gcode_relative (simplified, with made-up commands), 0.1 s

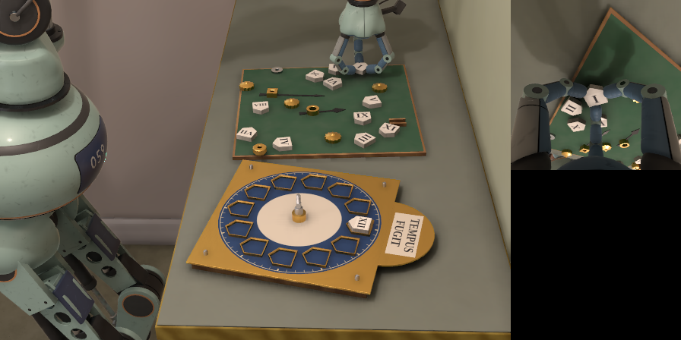R 542 281 18, -1 0 -100, 14 -99 0, 27, tips 0 -23 132, 18 10 132, -18 11 132. Base. Camera 597 -1147 781, -16 80 -57, 99 16 -5

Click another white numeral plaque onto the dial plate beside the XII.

G91 G1 X0.0 Y-0.1 Z3.9 A0.0 B0.0 C0.0 S12.4
